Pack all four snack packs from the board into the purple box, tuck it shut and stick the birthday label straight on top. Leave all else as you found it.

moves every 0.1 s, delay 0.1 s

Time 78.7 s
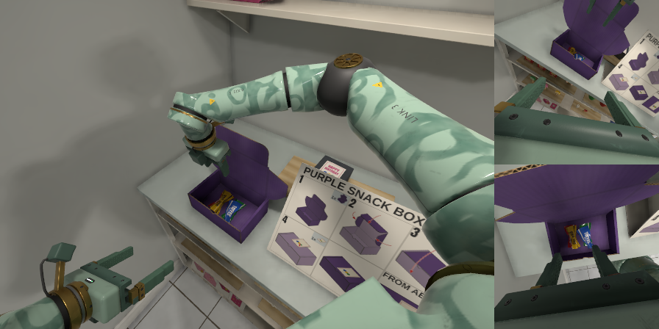C545 R478609354514597522582501442056e539538329 L445618294542555572591476465110e406611187 E476545

R517448486
R515456488
R509475493
hold
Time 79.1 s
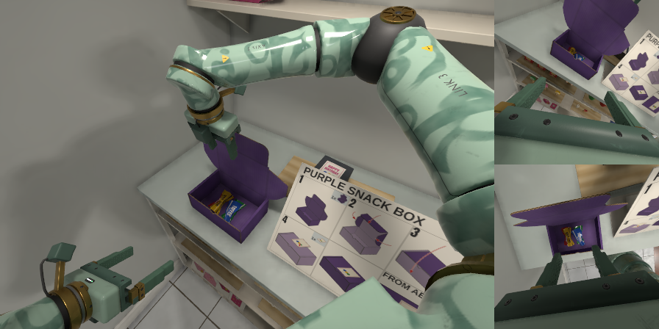C545 R484589348514597522581501442056e547524329 L445618294542555572591476465110e406611187 E476545

hold
hold
E505503
E526513
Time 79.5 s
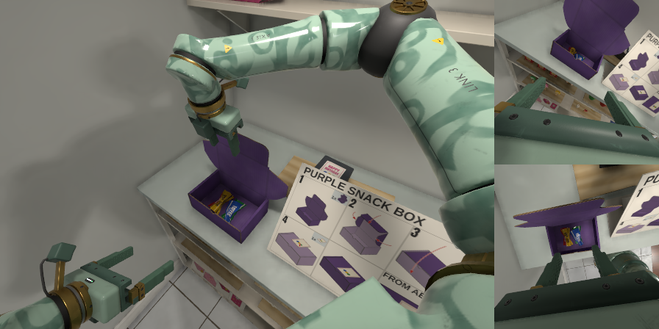C545 R485587348515597521581500442056e548523328 L445618294542555572591476465110e406611187 E476545

E558527
E589541
R500500499 E604549
E600547
